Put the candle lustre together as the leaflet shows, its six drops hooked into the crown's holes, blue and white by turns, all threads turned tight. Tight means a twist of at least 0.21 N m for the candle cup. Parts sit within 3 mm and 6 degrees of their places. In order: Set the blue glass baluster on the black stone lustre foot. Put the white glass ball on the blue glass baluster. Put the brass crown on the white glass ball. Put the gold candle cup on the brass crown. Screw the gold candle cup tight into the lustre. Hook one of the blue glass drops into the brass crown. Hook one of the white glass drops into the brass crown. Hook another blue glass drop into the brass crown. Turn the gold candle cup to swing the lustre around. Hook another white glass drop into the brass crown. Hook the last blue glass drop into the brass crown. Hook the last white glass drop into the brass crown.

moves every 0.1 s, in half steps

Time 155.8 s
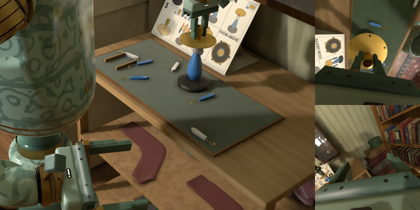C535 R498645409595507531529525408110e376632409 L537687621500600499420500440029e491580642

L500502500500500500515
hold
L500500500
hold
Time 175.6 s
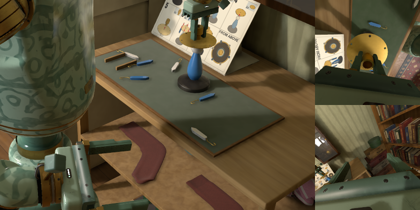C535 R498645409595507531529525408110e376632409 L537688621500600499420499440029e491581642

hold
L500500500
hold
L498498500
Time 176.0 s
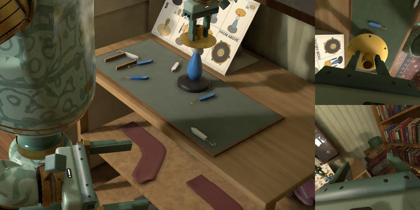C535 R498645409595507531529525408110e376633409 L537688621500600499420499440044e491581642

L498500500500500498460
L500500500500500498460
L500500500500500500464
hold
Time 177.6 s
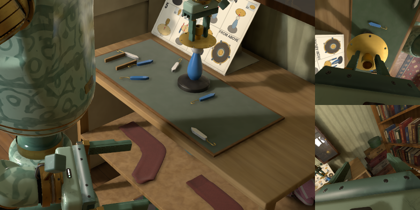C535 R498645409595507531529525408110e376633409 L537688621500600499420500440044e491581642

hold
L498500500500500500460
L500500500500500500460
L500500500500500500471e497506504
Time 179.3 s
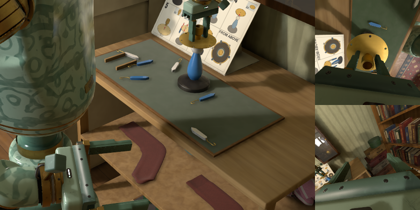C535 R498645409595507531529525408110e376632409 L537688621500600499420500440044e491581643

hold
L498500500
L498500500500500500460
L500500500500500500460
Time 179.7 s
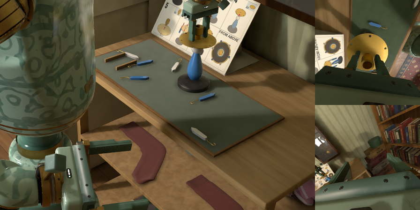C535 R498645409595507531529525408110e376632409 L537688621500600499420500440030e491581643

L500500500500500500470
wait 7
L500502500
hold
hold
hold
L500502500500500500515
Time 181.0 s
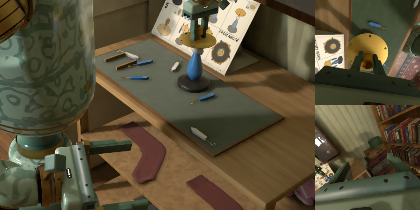C535 R498645409595507531529525408110e376632409 L537688621500600499420500440029e491581643

L500500500
hold
hold
hold
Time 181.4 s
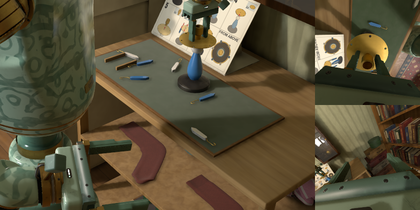C535 R498645409595507531529525408110e376632409 L537688621500600499420500440044e491581643

L500500500500500500460
L500500500500500500460
L500500500500500500471
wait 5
L500502500
hold
hold
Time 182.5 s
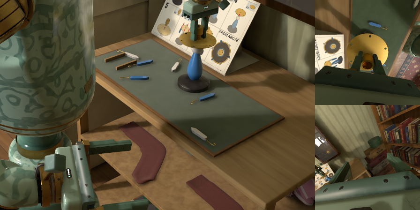C535 R498645409595507531529525408110e376632409 L537688621500600499420500440029e491581643

L500502500500500500515
hold
L500500500
hold
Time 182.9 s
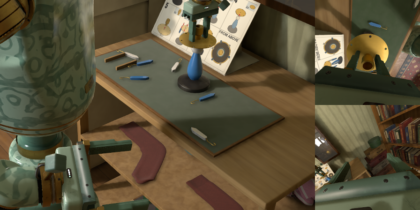C535 R498645409595507531529525408110e376632409 L537688621500600499420500440044e491582642

L498498500
hold
L500500500500500500460
L500500500500500500460
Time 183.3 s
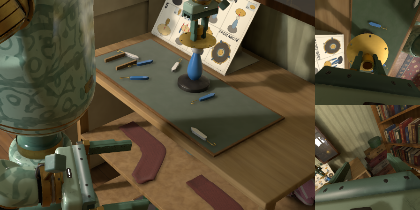C535 R498645409595507531529525408110e376632409 L537688621500600499420500440029e491581643

L500500500500500500471
hold
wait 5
L500502500500500500515
L500500500
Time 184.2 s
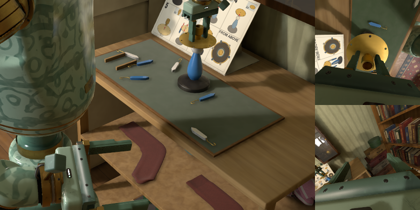C535 R498645409595507531529525408110e376632409 L537689621500600499420499440044e491582642

hold
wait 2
L500500500500500500460
L500500500500500500460
L500500500500500500468
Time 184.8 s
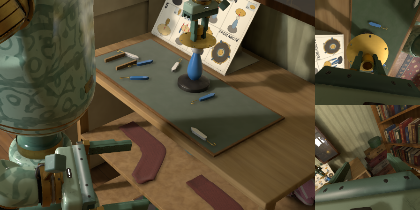C535 R498645409595507531529525408110e376632409 L537689621500600499420499440029e491582642

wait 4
L500502500
hold
hold
L500502500500500500515
hold
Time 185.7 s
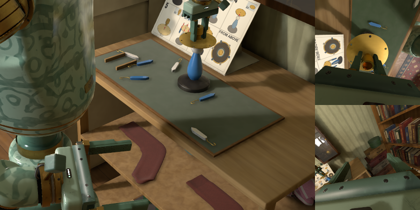C535 R498645409595507531529525408110e376632409 L537689621500600499420499440044e491582642

hold
L498498500
L498498500500500500460
L498498500500500500460
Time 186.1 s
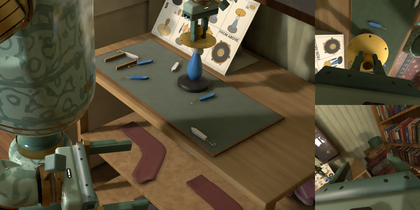C535 R498645409595507531529525408110e376632409 L537689621500600499420499440029e491582642

L500500500500500500471
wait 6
L500502500
hold
hold
L500502500500500500515
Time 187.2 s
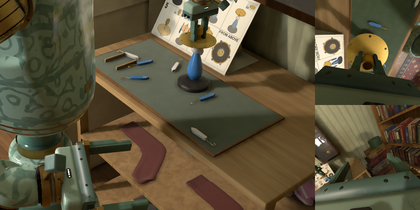C535 R498645409595507531529525408110e376632409 L537689621500600499420499440030e491582642

hold
L500500500
hold
hold
L500500500500500500460
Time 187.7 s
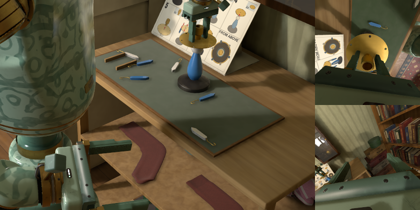C535 R498645409595507531529525408110e376632409 L537689621500600499420499440044e491582642

L500500500500500500460
L498498500500500500471
hold
hold
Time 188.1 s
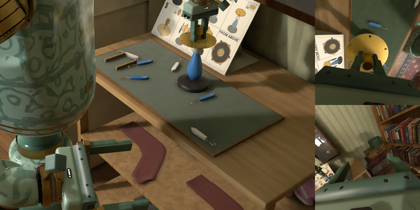C535 R498645409595507531529525408110e376632409 L537689621500600499420499440029e491582642

hold
hold
hold
L500500500
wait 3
L498500500500500500515
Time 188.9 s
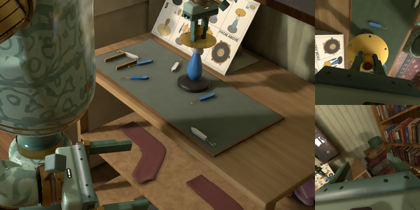C535 R498645409595507531529525408110e376632409 L537689621500600499420499440029e491582642

hold
hold
hold
L500500500500500500460
L500500500500500500460
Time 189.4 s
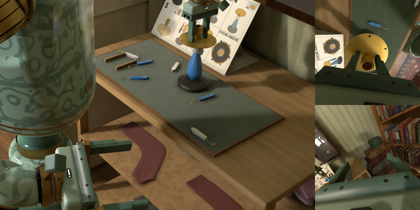C535 R498645409595507531529525408110e376632409 L537689621500600499420499440043e491582642

L500500500500500500460
L500500500500500500490
L500500500500500500490
L500500500500500500490
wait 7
L500500500500500500515
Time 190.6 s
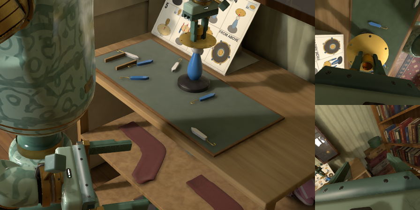C535 R498645409595507531529525408110e376632409 L537689621500600499420499440029e491582642

hold
hold
hold
L500500500500500500460
L500500500500500500460
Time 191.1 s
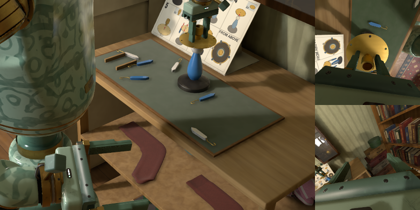C535 R498645409595507531529525408110e376632409 L537689621500600499420499440042e491582642

L498500500500500500460
L498500500500500500490
L500500500500500500490
L500500500500500500490
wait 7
L498500500500500500515
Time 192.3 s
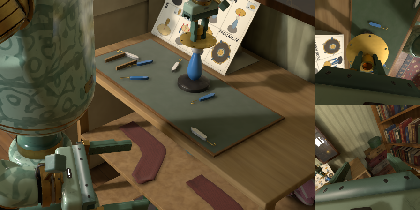C535 R498645409595507531529525408110e376632409 L537689621500600499420500440029e491582642

hold
hold
L500500500
L500500500500500500460
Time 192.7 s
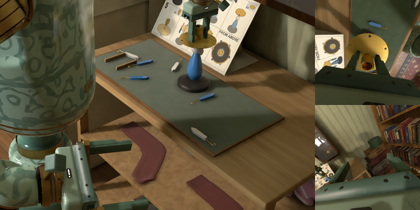C535 R498645409595507531529525408110e376632409 L537689621500600499420500440044e491582642

L500500500500500500460
L500500500500500500471
hold
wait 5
L500500500500500500515
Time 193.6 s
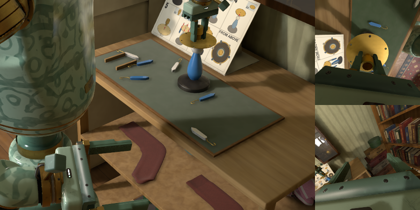C535 R498645409595507531529525408110e376632409 L537689621500600499420500440034e491582642

hold
hold
hold
L498500500500500500460
L500500500500500500460
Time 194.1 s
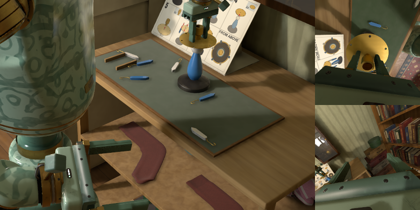C535 R498645409595507531529525408110e376632409 L537689621500600499420500440029e491581642

L500500500500500500471
hold
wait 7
L500500500500500500515
hold
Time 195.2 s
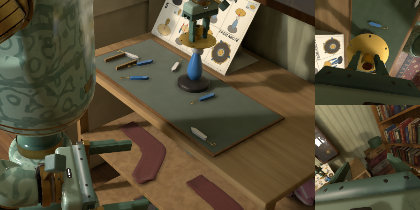C535 R498645409595507531529525408110e376632409 L537689621500600499420500440044e491582642

hold
hold
L498500500500500500460
L498500500500500500460
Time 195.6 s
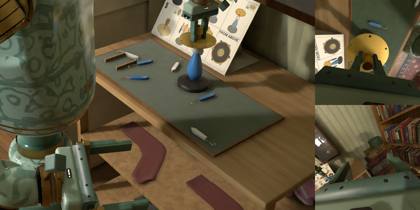C535 R498645409595507531529525408110e376632409 L537689621500600499420500440029e492581642

L500500500500500500471
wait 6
L500500500500500500515
hold
hold
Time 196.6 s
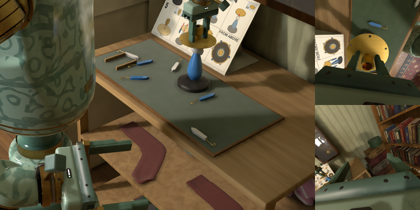C535 R498645409595507531529525408110e376632409 L537689621500600499420500440044e492581642

hold
L498500500500500500460
L498500500500500500460
L500500500498500500460
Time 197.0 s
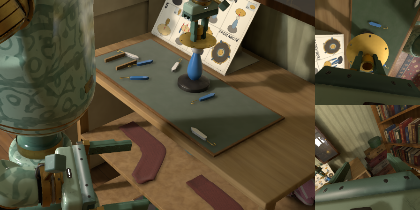C535 R498645409595507531529525408110e376632409 L537689621500600499420500440029e492581642

L500500500498500500490
L500500500500500498490
L500500500500500500490
hold
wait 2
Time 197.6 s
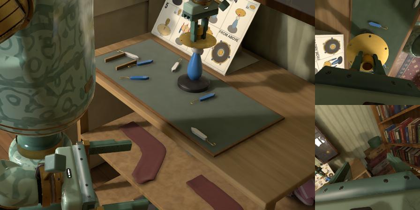C535 R498645409595507531529525408110e376632409 L537689621500600499420500440029e491582642

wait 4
L500500500500500500515
hold
hold
hold
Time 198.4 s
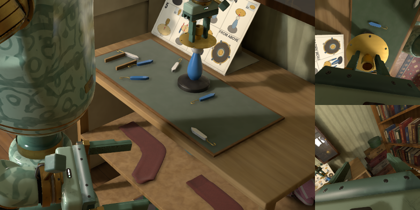C535 R498645409595507531529525408110e376632409 L537689621500600499420500440044e491582642

L498500500500500500460
L498500500500500500460
L500500500500500500471
hold
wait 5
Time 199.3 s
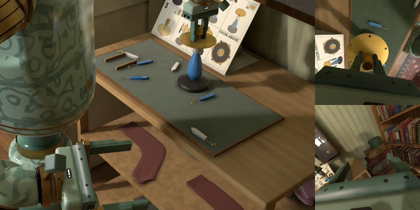C535 R498645409595507531529525408110e376632409 L537689621500600499420500440029e491582642

L500500500500500500515
hold
hold
hold
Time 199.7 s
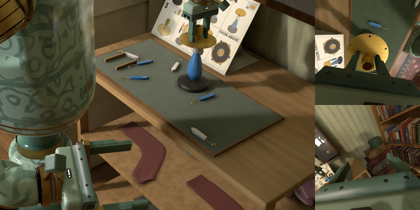C535 R498645409595507531529525408110e376632409 L537689621500600499420500440044e492582642

L498500500500500500460
L498500500500500500460
L500500500500500500471
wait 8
L500500500500500500515
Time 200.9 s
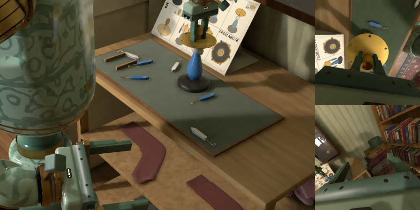C535 R498645409595507531529525408110e376632409 L537689621500600499420500440029e492581642

hold
hold
hold
L498500500500500500460
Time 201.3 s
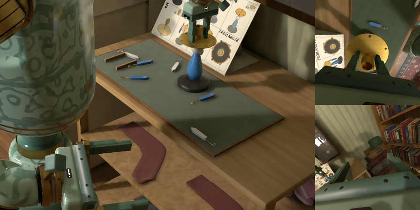C535 R498645409595507531529525408110e376632409 L537689621500600499420500440044e492581642

L498500500500500500460
L500500500500500500471
hold
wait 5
L500500500500500500515
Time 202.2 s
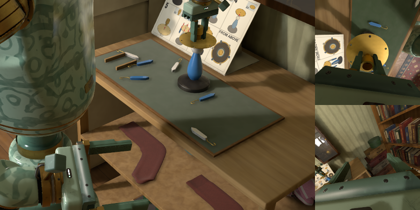C535 R498645409595507531529525408110e376632409 L537689621500600499420500440029e492581642

hold
hold
hold
L500500500500500498460
L500500500500500498460
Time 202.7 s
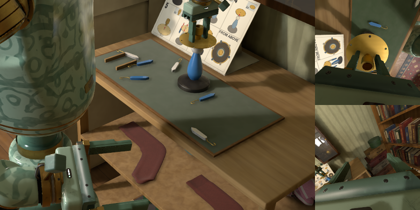C535 R498645409595507531529525408110e376632409 L537689621500600499420500440036e492581642

L498500500498500500464
hold
hold
hold
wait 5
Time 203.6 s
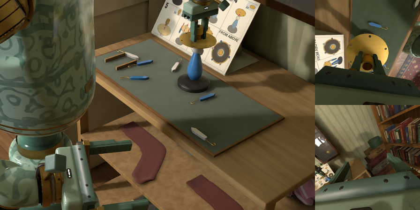C535 R498645409595507531529525408110e376632409 L537689621501600499420500440029e491582642

L498500500500500500515
hold
L500500500
hold
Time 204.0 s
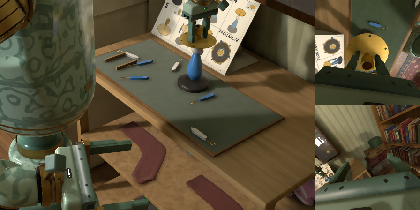C535 R498645409595507531529525408110e376632409 L537689621501600499420500440044e491582642

hold
hold
L500500500500500500460
L500500500500500500460
L500500500500500500467
